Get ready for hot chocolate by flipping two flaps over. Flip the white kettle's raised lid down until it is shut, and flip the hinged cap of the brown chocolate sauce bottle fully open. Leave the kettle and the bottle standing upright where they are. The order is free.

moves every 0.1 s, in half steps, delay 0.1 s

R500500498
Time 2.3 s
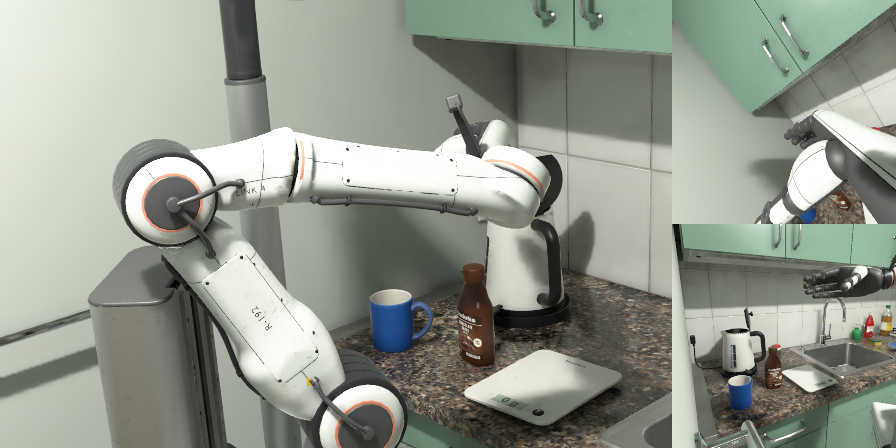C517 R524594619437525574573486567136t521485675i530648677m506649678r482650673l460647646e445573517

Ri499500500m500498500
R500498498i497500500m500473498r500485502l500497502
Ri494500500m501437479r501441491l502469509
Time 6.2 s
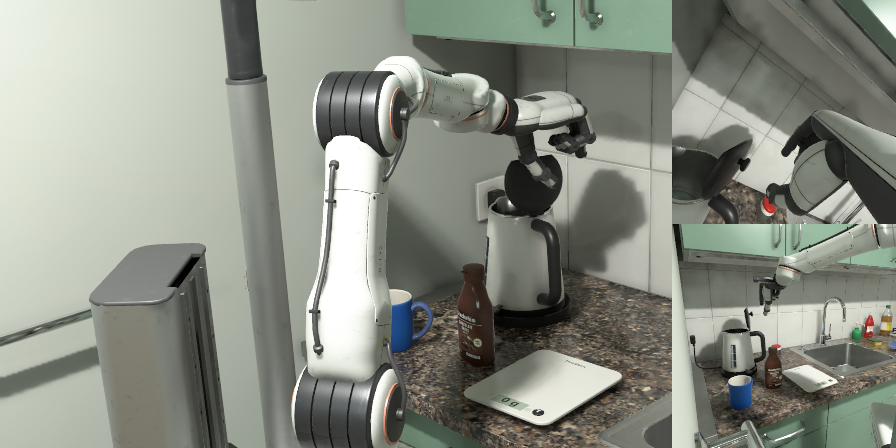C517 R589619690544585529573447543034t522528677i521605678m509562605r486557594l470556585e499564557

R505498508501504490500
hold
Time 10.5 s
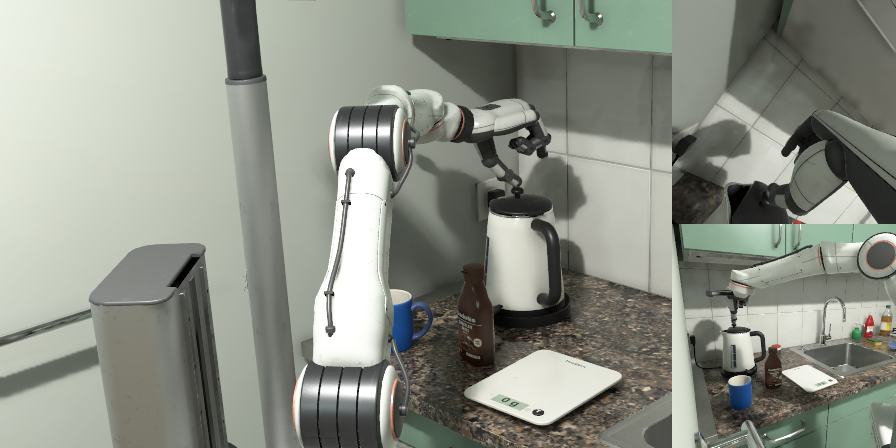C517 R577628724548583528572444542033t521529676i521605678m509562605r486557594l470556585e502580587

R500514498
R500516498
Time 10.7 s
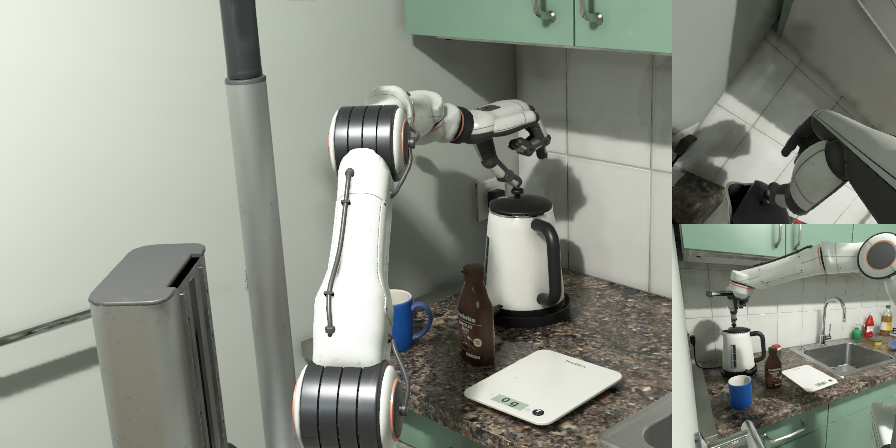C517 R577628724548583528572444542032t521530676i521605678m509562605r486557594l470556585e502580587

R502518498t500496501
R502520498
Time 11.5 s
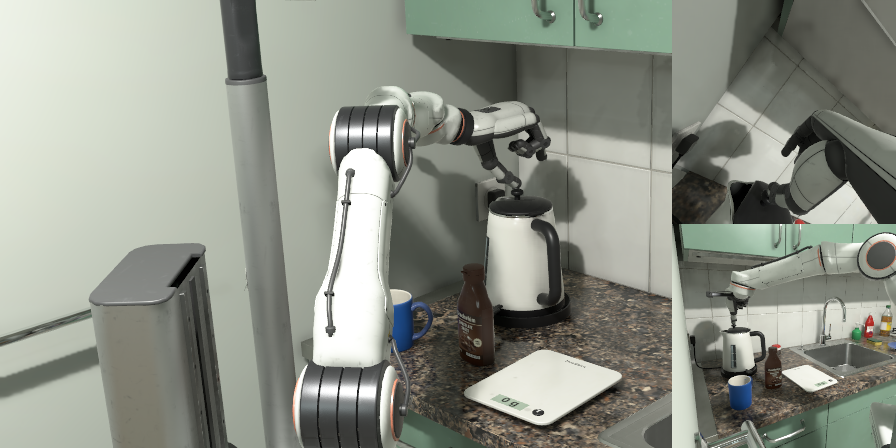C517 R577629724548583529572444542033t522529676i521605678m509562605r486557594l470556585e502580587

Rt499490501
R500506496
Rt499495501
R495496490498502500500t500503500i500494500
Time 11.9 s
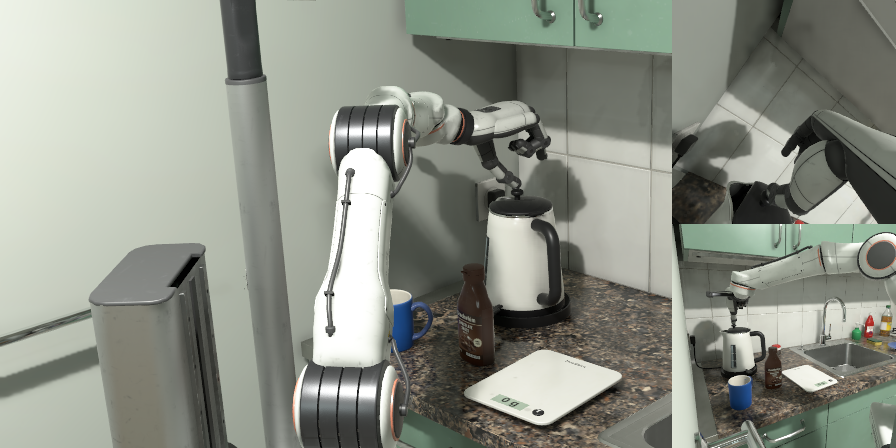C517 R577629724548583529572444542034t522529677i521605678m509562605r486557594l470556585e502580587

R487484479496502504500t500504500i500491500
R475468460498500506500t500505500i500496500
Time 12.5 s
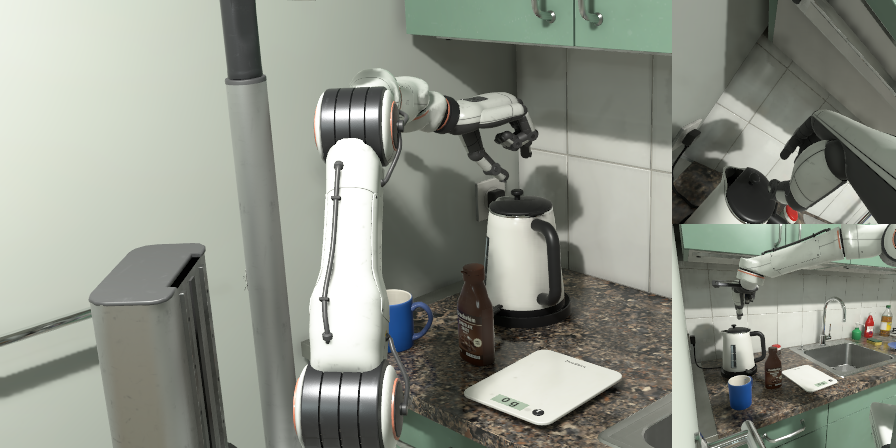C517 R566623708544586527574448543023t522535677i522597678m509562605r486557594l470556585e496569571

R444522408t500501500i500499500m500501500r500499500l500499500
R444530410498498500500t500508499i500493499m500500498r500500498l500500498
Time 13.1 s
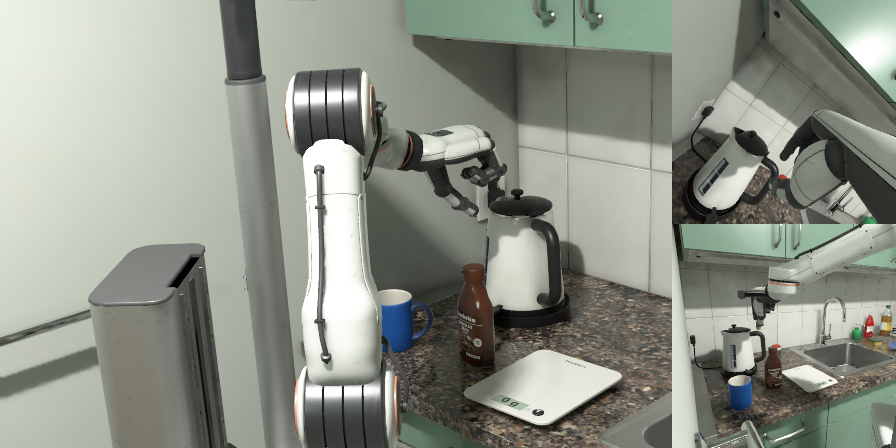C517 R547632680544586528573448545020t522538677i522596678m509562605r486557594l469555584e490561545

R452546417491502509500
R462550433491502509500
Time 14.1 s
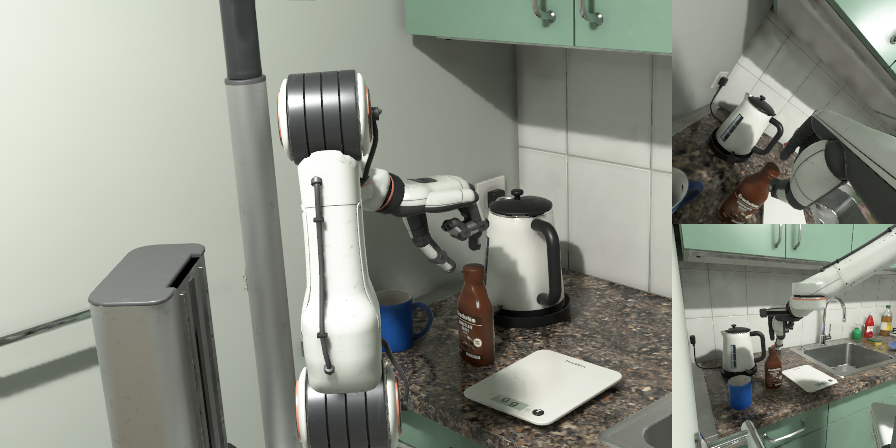C517 R538647663536591520578459547021t521537677i522596678m509562605r486557594l469555585e489560536

R522528507500506502500
R520532507
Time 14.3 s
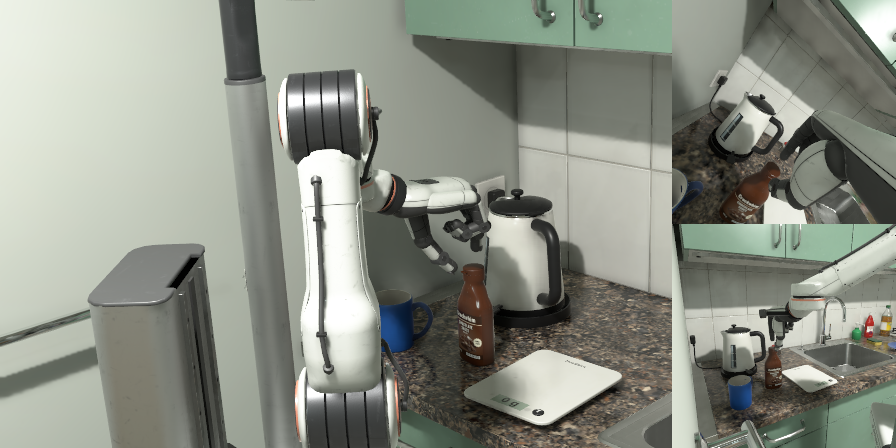C517 R540650664535591519580460545021t521537677i522596678m509562605r486557594l469555585e489560539

R508524503
R500512496
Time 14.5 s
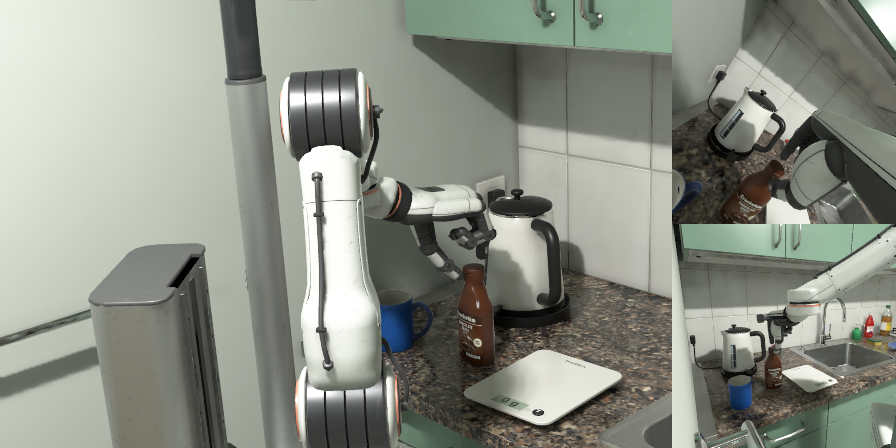C517 R541653665535592519580460545021t521537677i522596678m509562605r486557594l469555585e489560541

hold
R500498498502502500500
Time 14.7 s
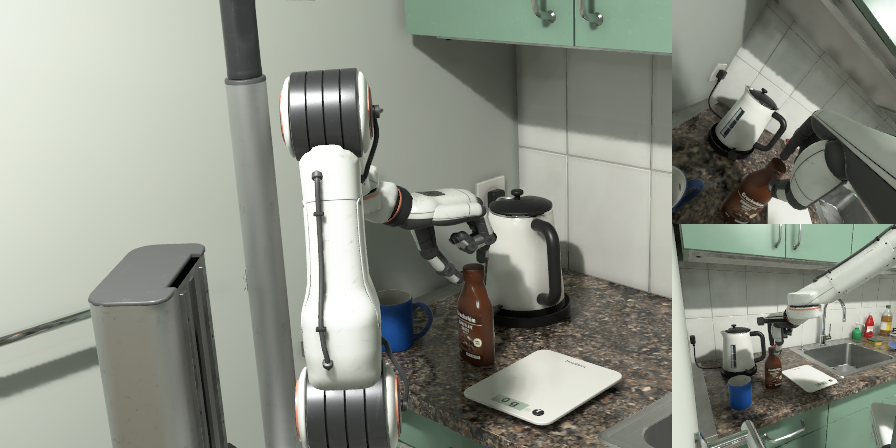C517 R541654665536591519580459545021t521537677i522596678m509562605r486557594l469555585e489560541

hold
R500500498500500500500
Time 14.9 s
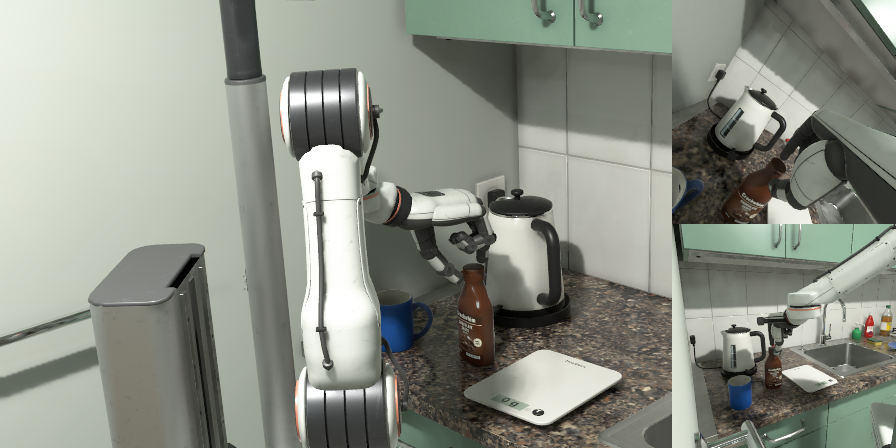C517 R541654665536591519580459544021t521537677i522596678m509562605r486557594l469555585e489560541

hold
R502502498
R502504498
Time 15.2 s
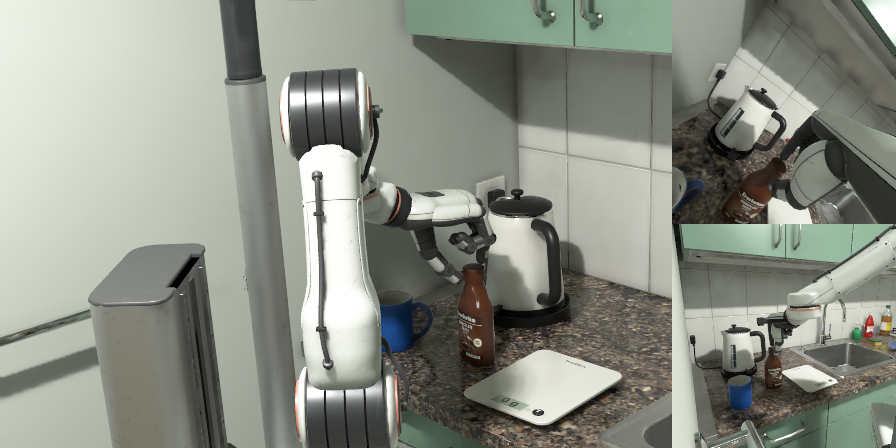C517 R541654665536591519580459544021t521537677i522596678m509562605r486557594l469555585e489560542

R500504498
R500504498
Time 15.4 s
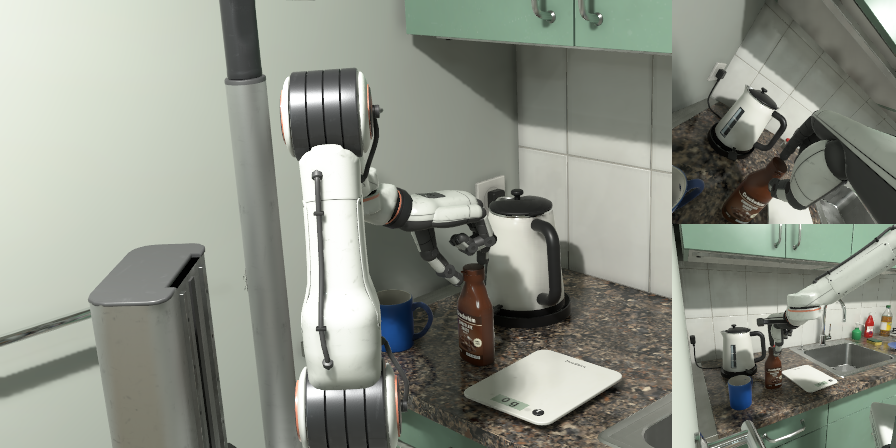C517 R541654665536591519580459544021t521537677i522596678m509562605r486557594l469555585e489560542

R500506498
R500508498
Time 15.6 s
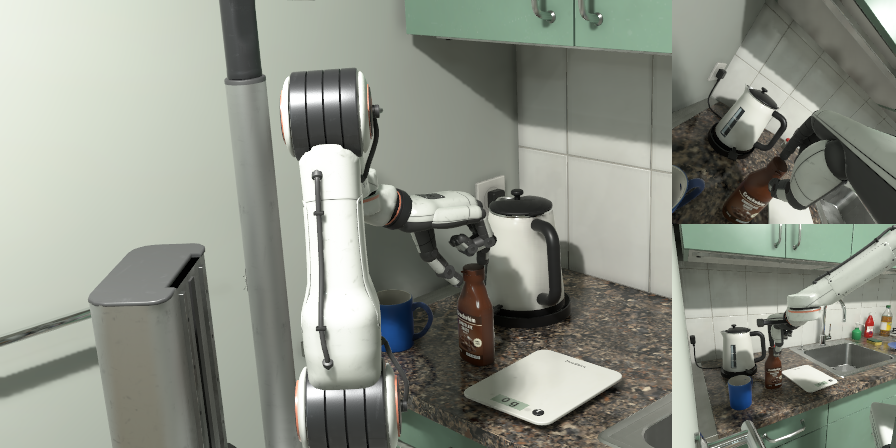C517 R541655665536591520580459544021t521537677i522597678m509562605r486557594l469555585e489560542

R500498498
Ri499498500
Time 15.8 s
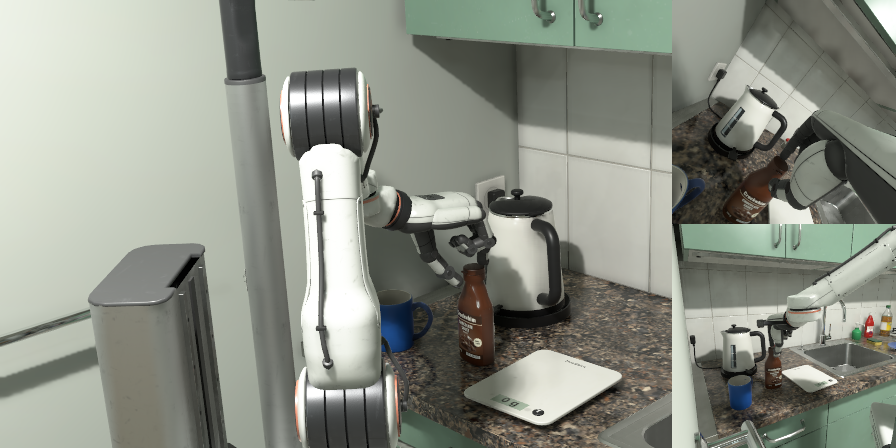C517 R541655665536591520580459544021t521537677i522597678m509562605r486557594l469555585e489560542

hold
hold
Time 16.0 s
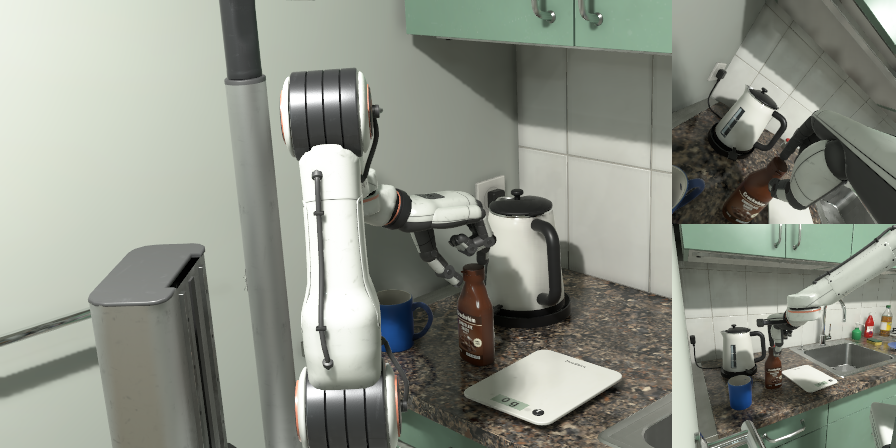C517 R541655665536591519580459544021t521537677i521597678m509562605r486557594l469555585e489560542

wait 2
R500502496i500498500
R500506496t500504500i500496500
R500508496t500510500i501491500
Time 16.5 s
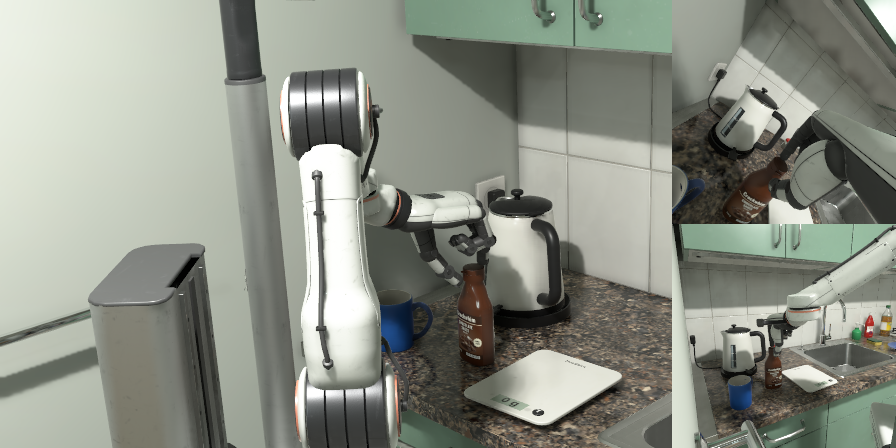C517 R541655665536591520580459544021t521537677i521597678m509562605r486557594l469555585e489560542

R500510496t500512500i501486500
R498512496t501509498i502488498m500500499r500500498l501500499
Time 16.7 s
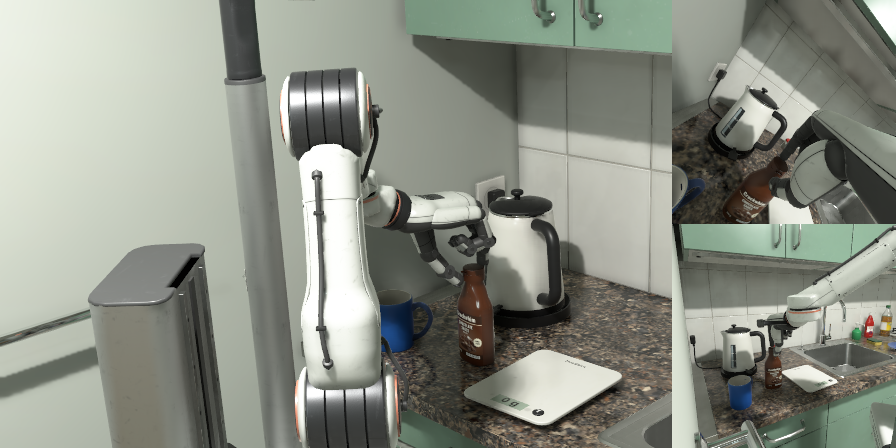C517 R541655665536591520580459544014t521543677i521596679m509562605r486557594l469555585e489560542

R498516494t502520493i504476492m500500496r500500496l501501497
R500520494t503531488i506464486m500499495r500500496l501501496
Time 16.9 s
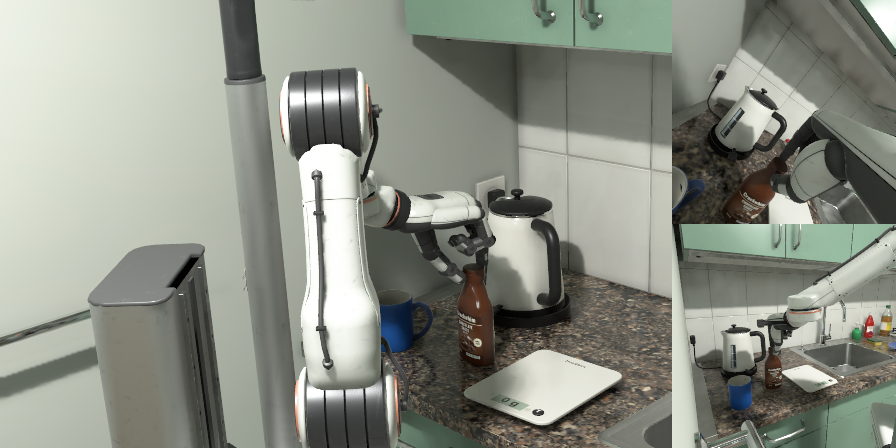C517 R541655665537591520580458543012t521545677i521595680m509562605r486557593l470555584e489560542

Rt503531488i506462486m500500495r500500496l501501496
Rt504531488i507462486m500500495r500500496l501501496
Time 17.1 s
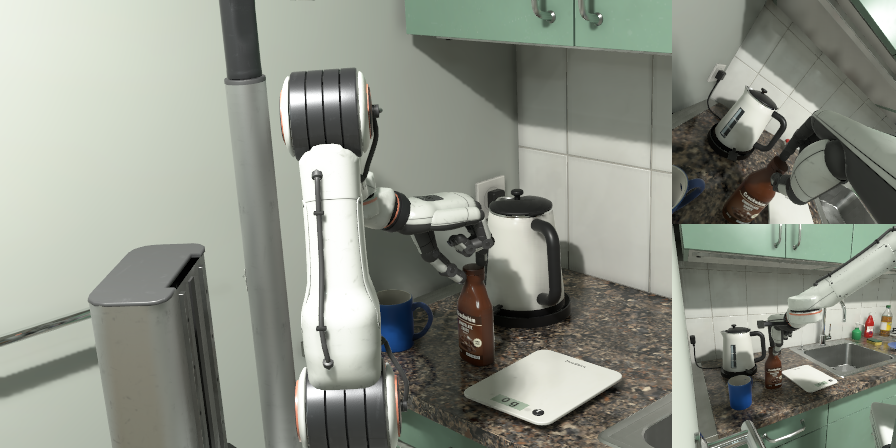C517 R541655665537590521579457543009t521548676i521594678m509561601r486557590l470556581e489560542

R500518496t504531488m500500496r500500496
Rm500500496r500501496l500501497
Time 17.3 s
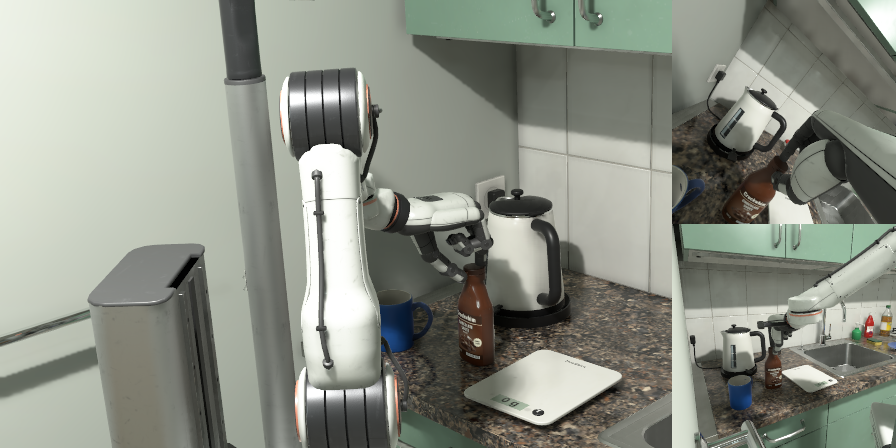C517 R541655665538590521579457543008t522549675i524594679m509562598r486557588l470557579e489560542

R498518496i502462485m500500496r500501496l500501497
hold
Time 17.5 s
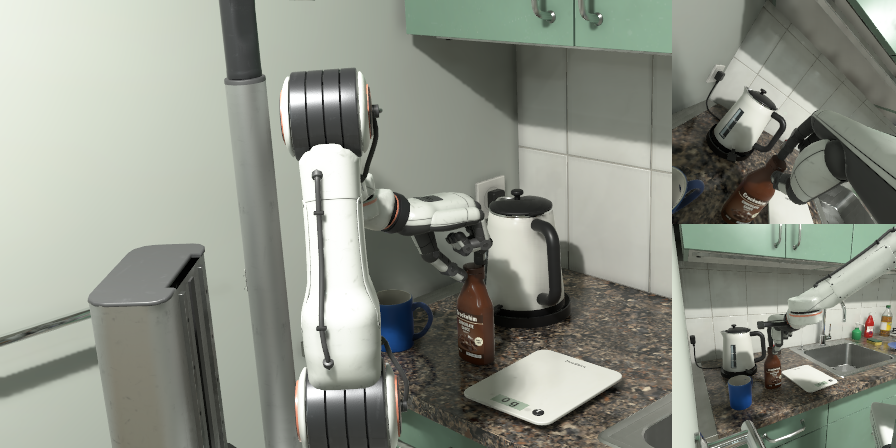C517 R541655665538590521579457543007t522549675i526594679m509562596r486557585l470558577e489560543

Rm500500496r499501496l500501497
hold
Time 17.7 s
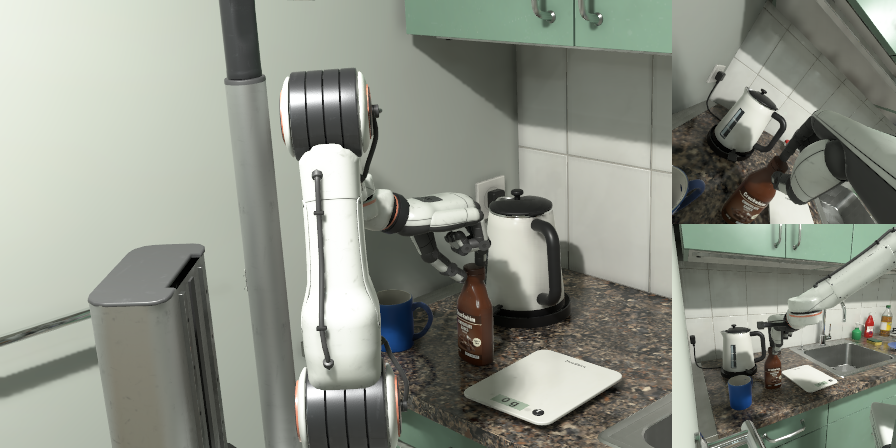C517 R540655665538590521579457543008t521549676i521593678m509562594r486558583l470558575e489560543

Rm500501497r499501497l500501497
hold
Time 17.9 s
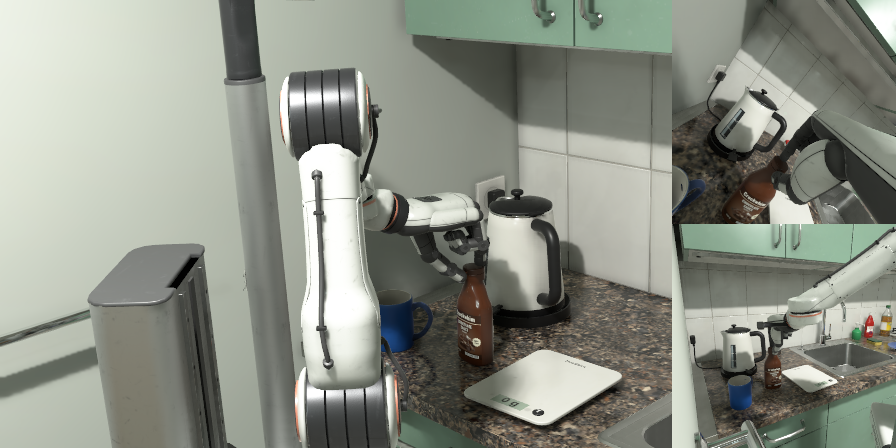C517 R540655665538590521579457543008t521549676i521593678m509562591r486558581l469559573e489560543

Rt503530488m500502498r500502499
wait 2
R500518494498500502500t502530488r500502499
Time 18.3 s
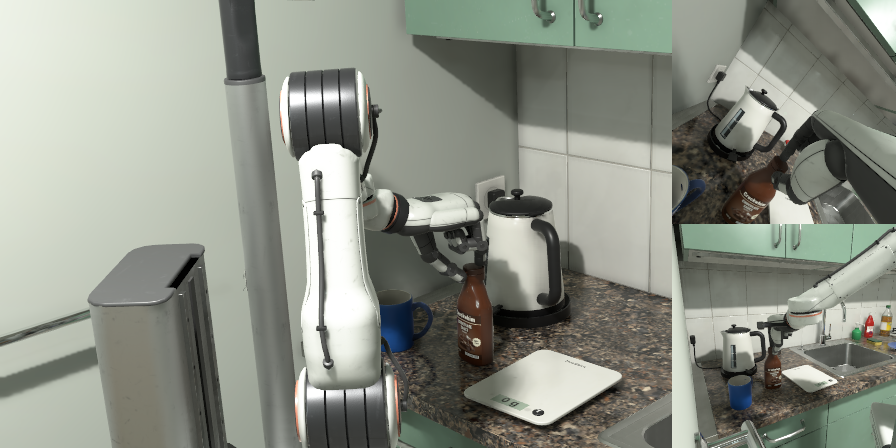C517 R540655665538590521579457543009t521549676i521593678m509564589r486560580l469559572e489560543

R500518494500500500500
R498520494500500498500
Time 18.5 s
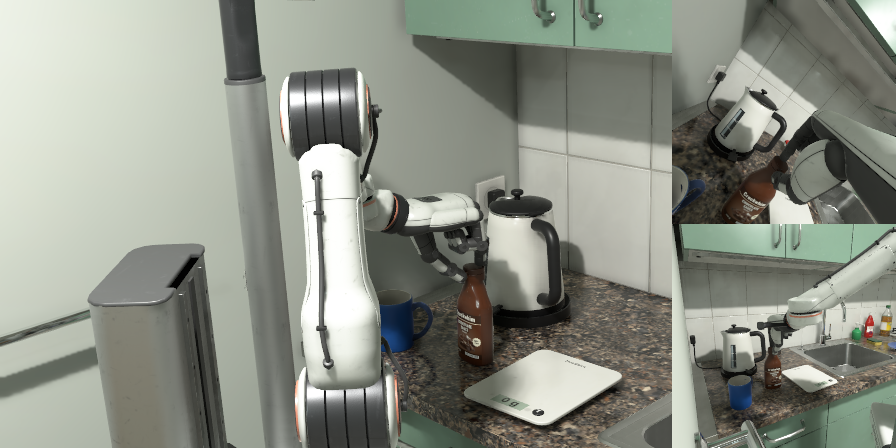C517 R540655665539589522578455543009t521549675i521593678m509564589r486561580l469559572e489560543

R500520494500500498500
R500520494500500498500t504530488i507463486
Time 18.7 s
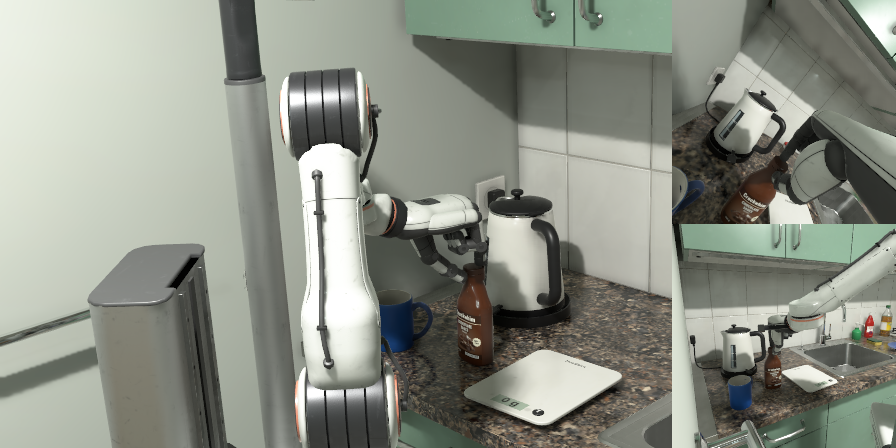C517 R540655665541588524577452542008t521549675i521593678m509564589r486561579l469559572e489561543

R500520494500502498500
R500520494500502496500
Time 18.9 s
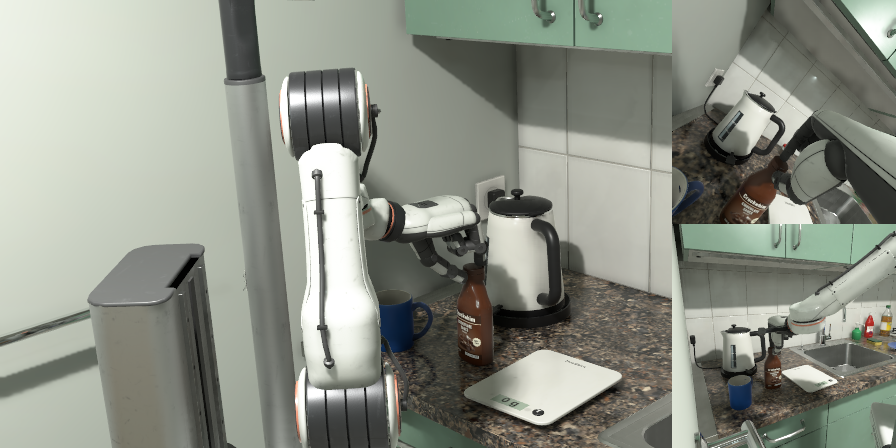C517 R540656665544586525576450541007t522550675i523594678m509564589r486561579l469559572e489561544

R500520496500500496500
R500520496500498498500
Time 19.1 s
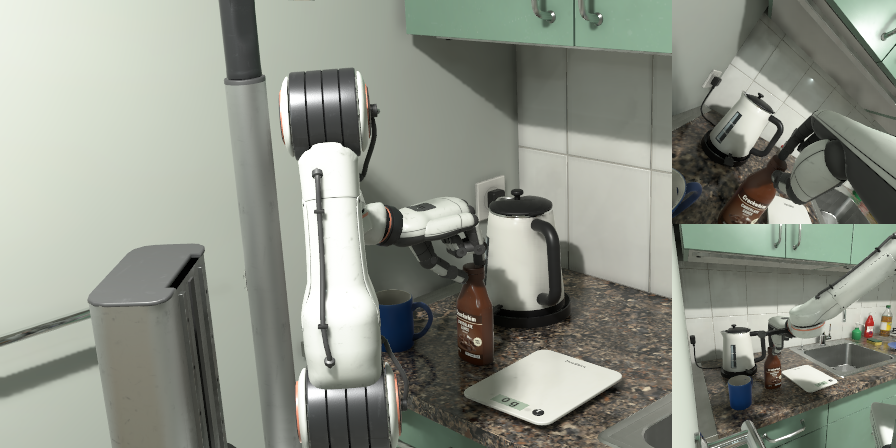C517 R541656665547585526575447540007t522551675i525594679m509564589r486561579l469559572e489561545

R500520496498498498500
R500520496498500496500
